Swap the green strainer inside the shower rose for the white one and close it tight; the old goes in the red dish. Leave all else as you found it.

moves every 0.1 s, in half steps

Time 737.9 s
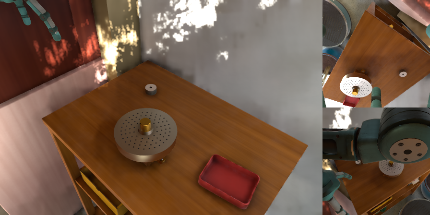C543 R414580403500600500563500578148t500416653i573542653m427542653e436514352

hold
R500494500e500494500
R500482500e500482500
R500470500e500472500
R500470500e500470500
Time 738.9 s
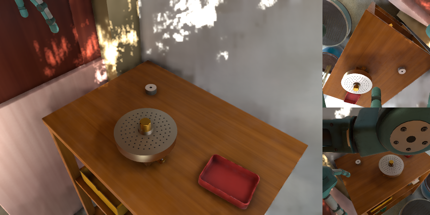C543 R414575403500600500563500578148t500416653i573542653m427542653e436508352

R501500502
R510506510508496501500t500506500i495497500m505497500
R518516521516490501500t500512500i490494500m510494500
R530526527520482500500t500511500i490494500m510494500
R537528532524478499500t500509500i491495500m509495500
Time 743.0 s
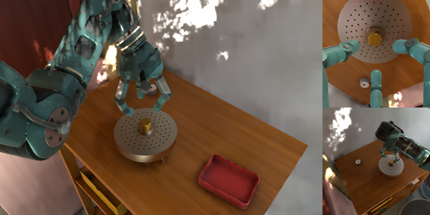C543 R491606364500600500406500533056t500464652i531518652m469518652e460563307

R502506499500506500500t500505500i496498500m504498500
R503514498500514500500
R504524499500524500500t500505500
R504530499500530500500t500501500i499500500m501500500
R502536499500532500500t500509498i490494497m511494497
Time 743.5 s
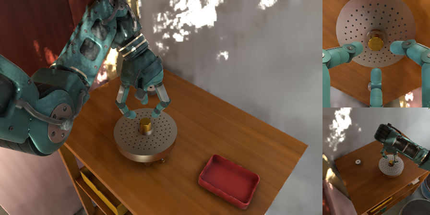C543 R492611364500600500412500548047t500469652i528516652m472516652e461563309

R502538499500532500500t500501500i499499500m501499500
R502536499501528502500t500506498i493496498m507496498
R502530499501522502500t500496501i503502502m497502502
R500522500500516500500
R500516500500512500500
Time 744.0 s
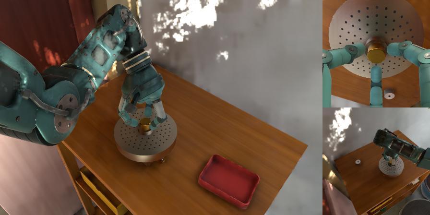C543 R492620363500600500426500568040t500471652i525514652m476514652e462561312

R500512500500510500500
R500510500500508500500
R500506500
hold
R500500500
hold
Rt500503500i497498500m503498500
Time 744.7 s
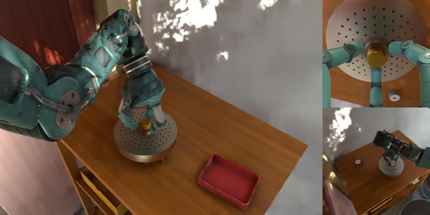C543 R492622363500600500430500572043t500470652i526515653m475515653e463560313

Rt500508500i492496500m508495500
Rt500504500i497498499m502499499
Rt500509497i488493495m512493495
Rt500502500i498499500m503499500
Rt500504501i498499501m500500501
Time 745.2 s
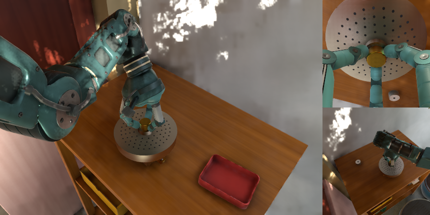C543 R492622363500600500430500572027t500478651i519511651m481511651e463560313

Rt500505498i493496497m507496497
Rt500518490i477487485m523487485
Rt500528482i465480472m535480472
Rt500528482i465480471m536479470
Rt500527483i465480472m535480471
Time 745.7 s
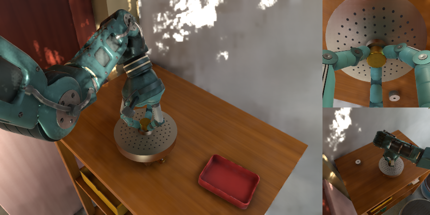C543 R492622363500600500430500572023t500481650i517510650m483510650e463560313

R500498500500492500500m535480472
R500498500500484500500
R500498500500476500500
R500498500500470500500
R500498500500466500500
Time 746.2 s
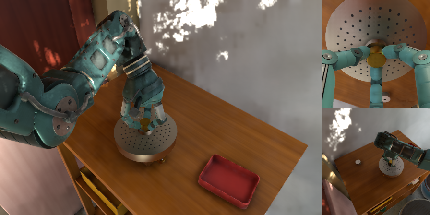C543 R492622363499600500419500559023t500481650i517510650m483510650e461562310

R500498500502460499500
R498500501502440499500
R498500501500416500500
R499500498500406500500
R499500498500404500500
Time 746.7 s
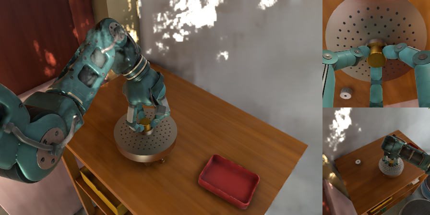C543 R492622363499600500400499499023t500481650i517510650m483510650e458567300

R499500498500404500500
R499500498502404499500
R499500498502404499500
R499500498500410500500
R500500500500444500500
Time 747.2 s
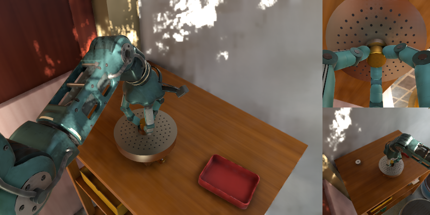C543 R492622364500600499438500421023t500481650i517510650m483510650e458570289

hold
hold
R499500498501500502500
hold
Ri465481473m535481472
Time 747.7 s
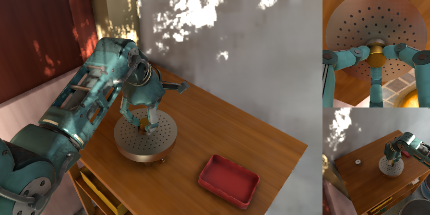C543 R492622364500600500445500416023t500481650i517510650m483510650e458570288

hold
Ri465481473m535481472
Rt500514493i480490489m520489489
Rt500501500i499500500m501500500
R499500498500504500500t500499500i501500500m499500500
R500500500500506500500t500499500i501501500m499501500
R500502500500508500500t500499499
R500500500500514500500
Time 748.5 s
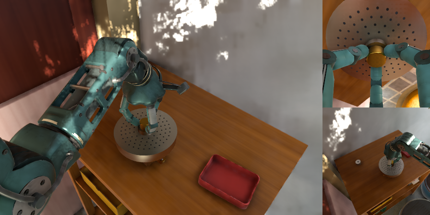C543 R492622364500600500442500419028t500478651i519511651m481511651e458570288

R499500498500534500500
R500500500500562500500
R500500500499582498500m500500499
R500500500499588498500t500502500
R501500502500588500500
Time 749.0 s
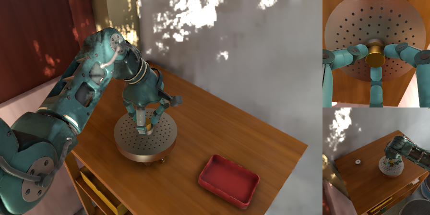C543 R492622363500600500410500457029t500477651i519511651m480511651e458569294

R501500502500588500500
R500500500500588500500t500502499
R500500500500588500500m501499500
R498500501500588500500
R500500500500588500500m502499500
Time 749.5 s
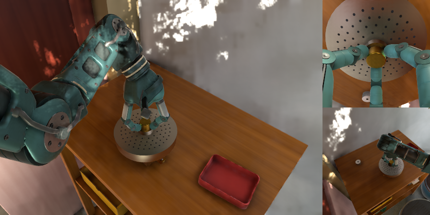C543 R492622363500600500411500546028t500478651i519511651m480512651e460563307

R500498500498568501500
R500498500498532501500
hold
R500500500500500500500
Ri499500499
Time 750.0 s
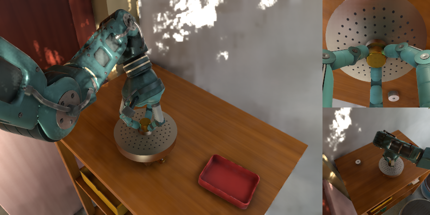C543 R492622363500600500430500571028t500478650i519511651m480511651e462560312

Rm502499499
R500500500500498500500t500500501i498499500m503498500
R500500500500496500500t500504499i493496498m507496497
R500498500500490500500t500507498i489494496m511494496
R502500499500486500500t500507497
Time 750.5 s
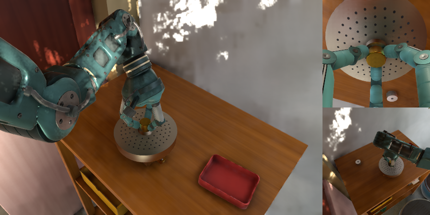C543 R492622363500600500427500568026t500479651i518510651m482511651e462561312

R502500499500468500500t500508497i489494495m511494495
R500500500500438500500
R500500500500418500500t500509496i488493494m512493494
R502500499500410500500
R502500499500410500500t500510496i487492494m513492494
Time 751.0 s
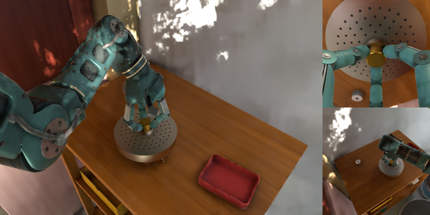C543 R492622363500600499403500524025t500479651i518510651m482510651e459566303

R500500500500412500500t500511495i485491492m515491492
R500500500503412500500i485491492m516491492
R502500499503412500500t500512495i485491492
R502500499500412500500i485490492m515491492
R500500500500412500500
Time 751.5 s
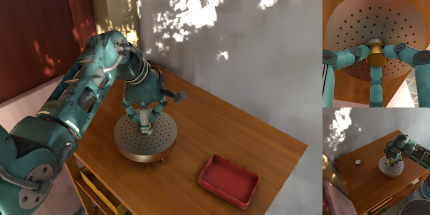C543 R492622363500600500422500437024t500480651i517510651m482510651e458570290

R500500500502432499500
R502500499502468499500
R500500500500492500500
hold
hold
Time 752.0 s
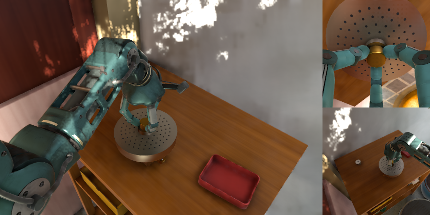C543 R492622363500600500446500416024t500480651i517510651m482510651e458570288

R500500500500504500500t500506497i492495496m508495496
R500500500500506500500t500499500i499500500m501500500
R500500500500512500500i501500500m499500500
R500500500500522500500t500499500i501501500m499501500
R500500500498548501500t500499500
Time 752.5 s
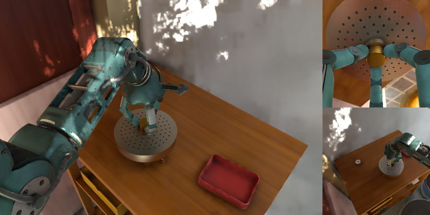C543 R492622363500600501437501422028t500478651i519511651m480511651e458570288

R500500500498574501500
R500502500500586500500
R500500500500588500500
R500500500500588500500
R501500502499590498500
